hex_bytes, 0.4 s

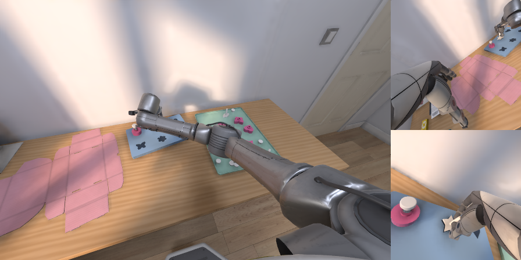R -221 548 615, 0 100 2, -14 -2 99, 0, tips 18 40 122, 19 61 124, 7 48 70, -11 45 62. L -565 271 105, 0 100 0, 26 0 -97, 104, tips 9 10 133, 25 -112 135, 7 -113 135, -11 -113 131. Base. Head -15 44. Camera 596, 0 70 71, 100 0 0

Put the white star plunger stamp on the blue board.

8057F984080B7CF800FFE80D8027F87F680F810800800800800800800800800800800800800000800800800800800800800800800800800800800800800800800
